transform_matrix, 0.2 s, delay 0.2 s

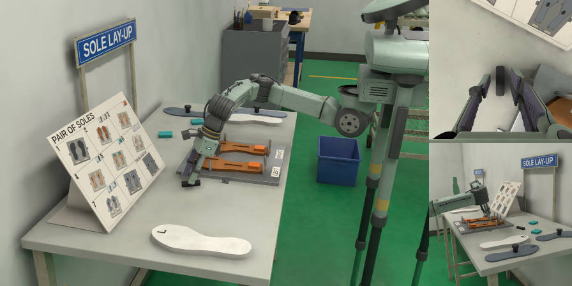R 726 332 37, 35 18 -92, 45 -89 0, 38. Base. Camera 353 1550 712, 22 -89 -40, -97 -24 1
matrix: 0.821 0.452 0.348 0.726 0.416 -0.892 0.176 0.332 0.390 0.000 -0.921 0.037; gripper: 0.038
base: 0.000 0.000 0.000

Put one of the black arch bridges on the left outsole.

matrix: 0.822 0.451 0.348 0.728 0.416 -0.892 0.175 0.333 0.390 0.000 -0.921 0.031; gripper: 0.008
